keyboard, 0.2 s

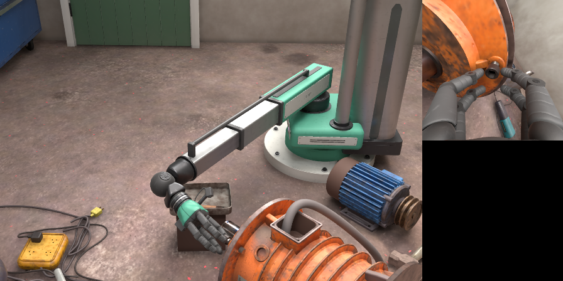R 16 914 998, 66 30 -69, -34 -70 -62, 28, tips 18 -22 146, 18 22 146, -18 22 146, -18 -22 146. Camera 1184, 0 51 86, 100 1 0

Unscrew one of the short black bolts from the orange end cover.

> d1 f1 i1 l1
